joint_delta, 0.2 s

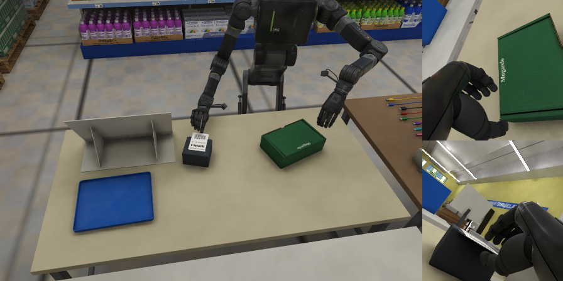R joints 6 18 9 77 -2 15 20, 575 -414 863, 88 -11 -47, 46 -6 88, 18, tips 15 29 125, 21 62 126, 4 63 125, -12 64 121, -27 67 109. L joints 70 38 -70 85 69 -58 6, 576 141 947, 0 0 -100, -78 62 0, 48, tips 15 -15 125, 21 -78 126, 4 -78 125, -13 -79 122, -27 -81 109. Torso joints 334. Base. Camera 1628 -372 1843, -71 0 -71, -2 100 2

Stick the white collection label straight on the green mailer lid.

R537502489452498512497490t500505500i500493500m500495500r500495500l500495500 L500500500501500500500499t500500500m500501500r500500500l500500500
